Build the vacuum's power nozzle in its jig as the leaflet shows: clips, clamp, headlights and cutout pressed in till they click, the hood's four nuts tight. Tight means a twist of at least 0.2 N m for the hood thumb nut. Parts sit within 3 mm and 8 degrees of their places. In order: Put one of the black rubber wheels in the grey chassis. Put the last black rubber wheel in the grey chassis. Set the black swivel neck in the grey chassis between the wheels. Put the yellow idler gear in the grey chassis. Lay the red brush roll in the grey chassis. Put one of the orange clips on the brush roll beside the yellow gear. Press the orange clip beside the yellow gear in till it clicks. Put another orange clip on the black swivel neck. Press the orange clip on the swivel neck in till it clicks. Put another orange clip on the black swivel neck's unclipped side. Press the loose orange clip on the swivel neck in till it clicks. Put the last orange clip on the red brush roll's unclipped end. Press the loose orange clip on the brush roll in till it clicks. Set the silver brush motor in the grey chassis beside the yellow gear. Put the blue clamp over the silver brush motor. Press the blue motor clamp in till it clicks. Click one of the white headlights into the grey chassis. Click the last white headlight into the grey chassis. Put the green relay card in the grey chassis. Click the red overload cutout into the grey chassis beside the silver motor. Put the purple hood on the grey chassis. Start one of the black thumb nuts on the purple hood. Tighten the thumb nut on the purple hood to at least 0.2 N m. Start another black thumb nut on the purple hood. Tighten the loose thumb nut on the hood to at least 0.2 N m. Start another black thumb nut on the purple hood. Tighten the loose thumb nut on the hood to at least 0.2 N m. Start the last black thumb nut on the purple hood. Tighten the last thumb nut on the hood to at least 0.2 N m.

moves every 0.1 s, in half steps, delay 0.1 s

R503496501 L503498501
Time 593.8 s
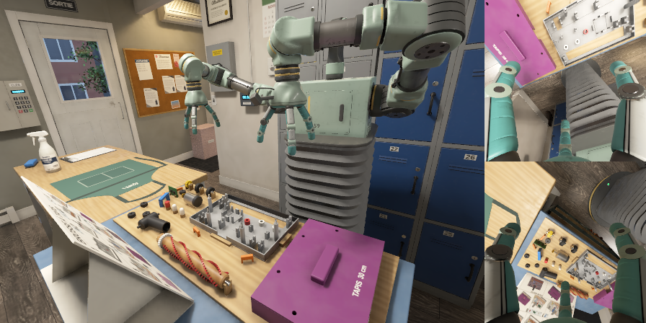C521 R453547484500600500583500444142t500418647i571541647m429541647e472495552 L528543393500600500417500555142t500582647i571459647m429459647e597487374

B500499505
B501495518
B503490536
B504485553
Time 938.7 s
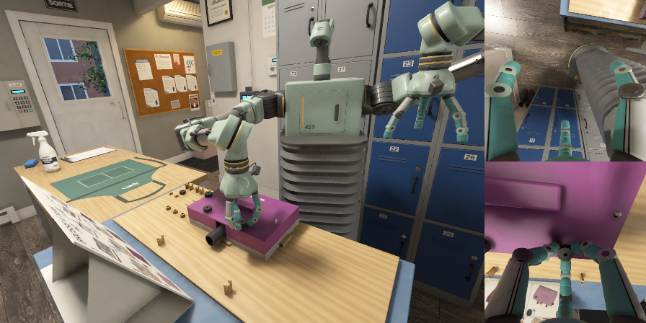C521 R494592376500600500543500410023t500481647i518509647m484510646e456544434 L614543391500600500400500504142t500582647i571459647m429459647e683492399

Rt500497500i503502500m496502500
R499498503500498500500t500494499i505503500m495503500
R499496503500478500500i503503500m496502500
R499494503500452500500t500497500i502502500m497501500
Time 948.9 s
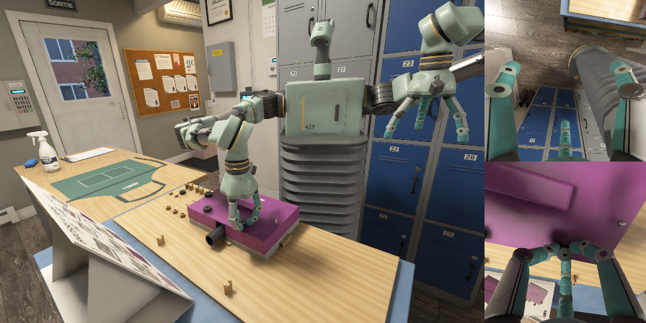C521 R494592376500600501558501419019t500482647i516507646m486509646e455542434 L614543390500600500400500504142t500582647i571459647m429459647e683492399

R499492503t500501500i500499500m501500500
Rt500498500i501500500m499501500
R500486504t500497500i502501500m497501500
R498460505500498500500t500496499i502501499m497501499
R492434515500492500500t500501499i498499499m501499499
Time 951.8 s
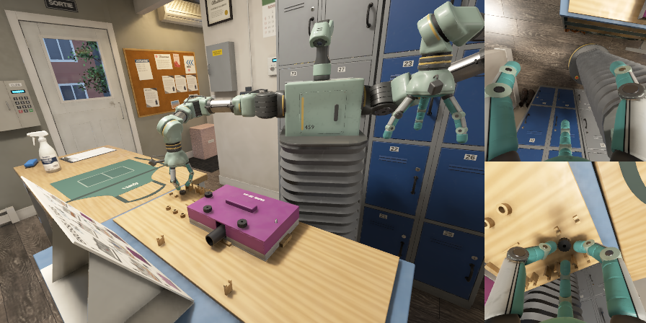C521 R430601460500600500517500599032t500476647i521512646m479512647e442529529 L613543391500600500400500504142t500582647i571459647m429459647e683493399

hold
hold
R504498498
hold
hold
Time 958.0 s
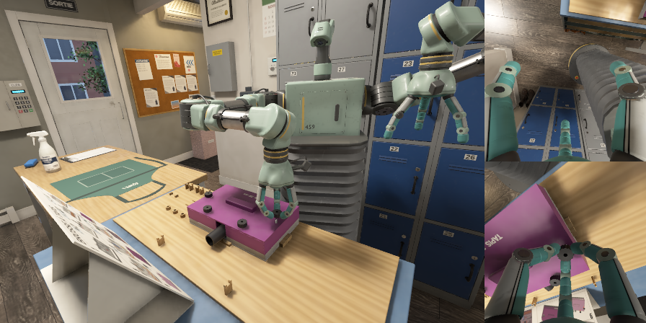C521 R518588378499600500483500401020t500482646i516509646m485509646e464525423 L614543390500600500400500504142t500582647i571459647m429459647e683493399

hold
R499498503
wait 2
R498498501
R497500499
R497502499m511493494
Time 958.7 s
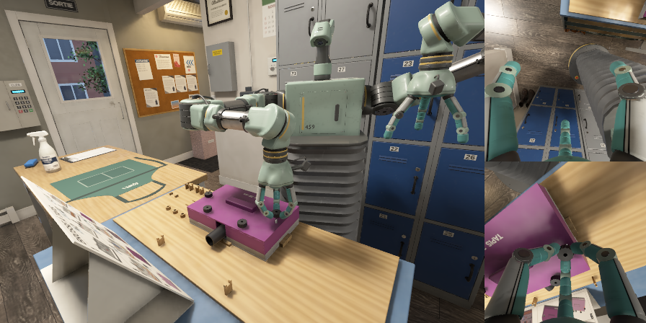C521 R518588379499600500483500401020t500482646i516509646m485509646e464525423 L614543390500600500400500504142t500582647i571459647m429459647e683493399

R498506501502500499500
R498508501
R499510503
R501510502
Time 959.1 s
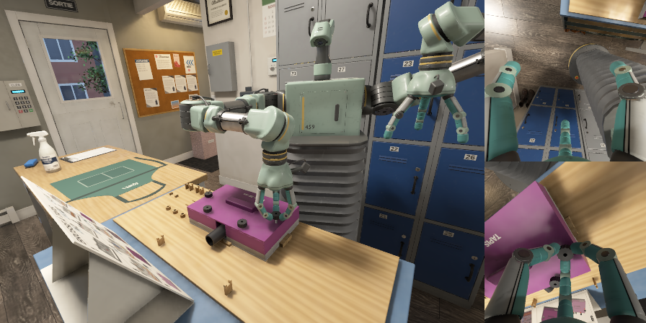C521 R517590378500600501483501401020t500482646i516509646m485509646e464526423 L614543390500600500400500504142t500582647i571459647m429459647e683493399

R501510502
hold
R499504503
hold
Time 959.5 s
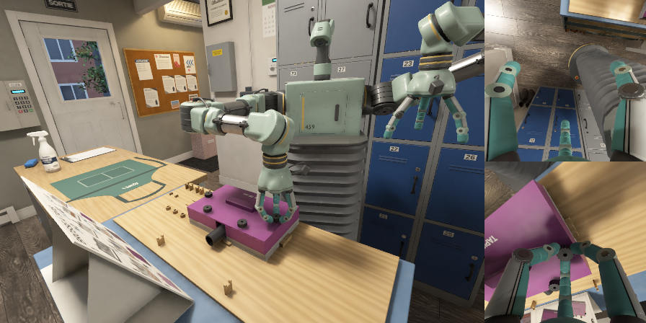C521 R518591378500600501483501401020t500482646i516509646m485509646e464527423 L614543391500600500400500504142t500582647i571459647m429459647e683493399

Rt500510496i489494495
Rt500511495i487493494m513492493
Rt500512494i486492492m515491492
R499500503498524501500t500513494i485492492m516491491
R499500503498566501500
R499500503499606503500
R499500503500628500500
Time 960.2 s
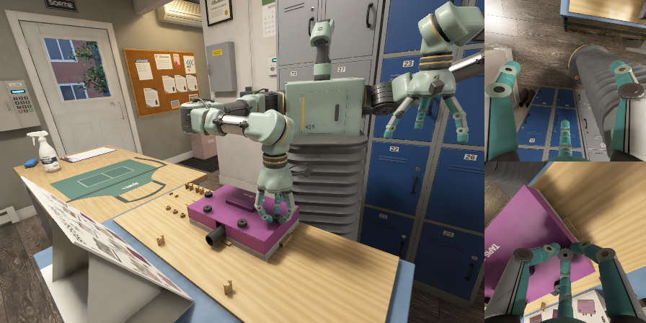C521 R518591378500600500464500407019t500482646i516508646m485509646e464528423 L614543391500600500400500504142t500582647i571459647m429459647e683493399

R500498500500634500500e502536499
R498500501498636501500
R498500501499636503500
R499498503499636503500
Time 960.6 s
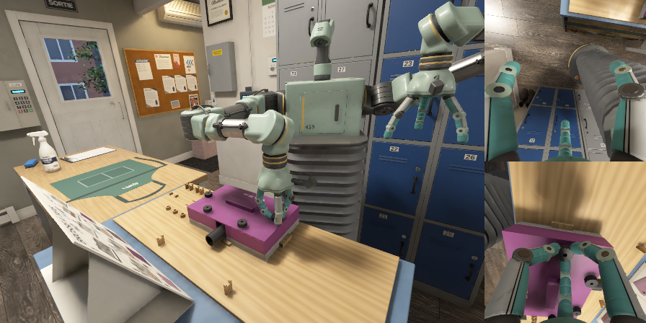C521 R518591378500600501409500458019t500482646i516508646m485509646e464533423 L614543391500600500400500504142t500582647i571459647m429459647e683493399

R498500501498636501500e504538500
R498498501498636501500
R498500501498634501500
R498498501499634503500e512540497
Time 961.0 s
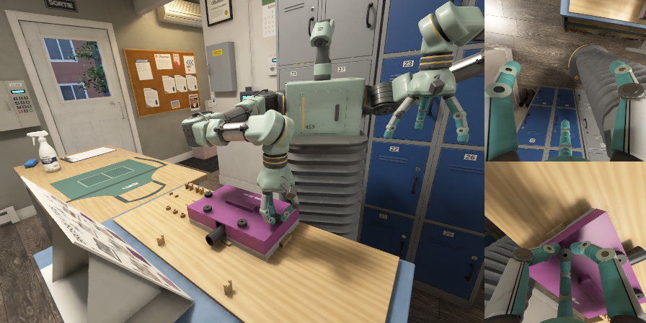C521 R518591378500600501406499535019t500482646i516508646m485509646e464538423 L614543390500600500400500504142t500582647i571459647m429459647e683493399

R498498501499636503500
R498498501500636500500e508528498
R498500501498636501500m515490491e505510497
R498498501498636501500
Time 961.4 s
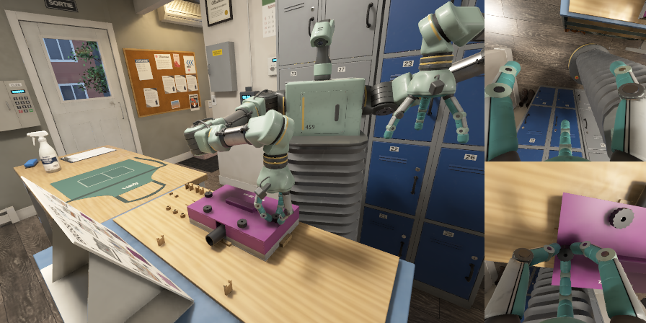C521 R518591378500600501458499591019t500483646i516509646m485509646e466544423 L614543390500600500400500504142t500582647i571459647m429459647e683493399

R499498503499636503500e502504499
R499498503500636500500e502502499
R499498503500634500500e503494496
R499498503500634500500e503494496
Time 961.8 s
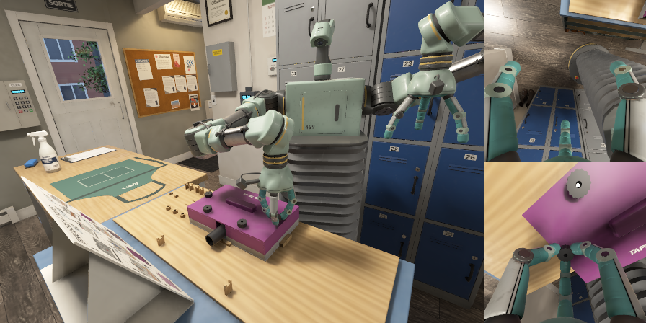C521 R518591378500600501535499594019t500483646i516509646m485509646e466545423 L614543390500600500400500504142t500582647i571459647m429459647e683493399

R499498503499634503500
R499498503499636503500e502504499
R499498503499636503500e500500500
R499498503500636500500e503494496
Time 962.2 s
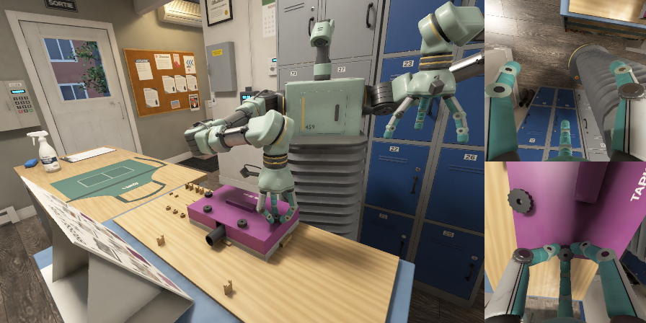C521 R518591378499600501591500541019t500483646i516509646m485509646e466545423 L614543390500600500400500504142t500582647i571459647m429459647e683493399

R499498503500636500500e500500500
R499498503500636500500e502502499
R499498503498636501500
R499498503498634501500
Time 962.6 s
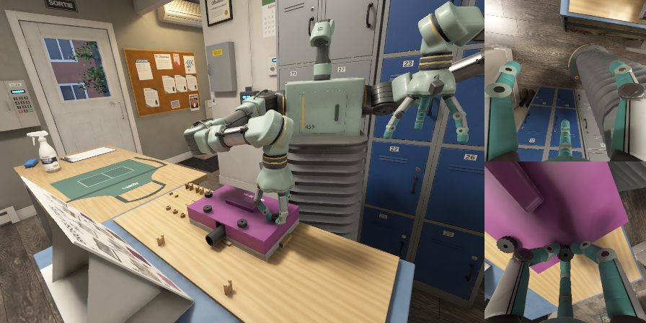C521 R517591378500600501594501465019t500483646i516509646m485509646e466545423 L614543390500600500400500504142t500582647i571459647m429459647e683493399

R501498502498612501500t500506497i492496496m508495496
R501498502500574500500t500501500i499500500m500500501
R501498502500524500500t500499500i501501500m499501500
R499496503500478500500t500498500i502502500m497501500
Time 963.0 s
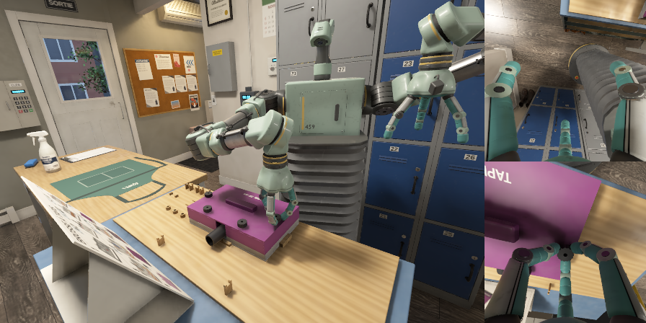C521 R518591378500600501557501418021t500482647i517509646m484510647e467548424 L614543391500600500400500504142t500582647i571459647m429459647e683492399

R499496503500434500500t500496499i503502499m497502499
R499496503500398500500t500494500i505503500m494503500
R501496502502374499500
R499496503502364499500i503502501
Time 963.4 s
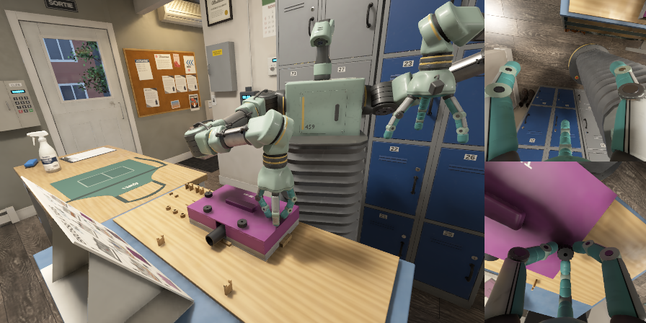C521 R518591378499600501584501445031t500477646i520511646m480512646e466546423 L614543390500600500400500504142t500582647i571459647m429459647e683492399

R499496503501362497500t500498500
R499498503501362497500
R499498503501360497500
R499498503500360500500
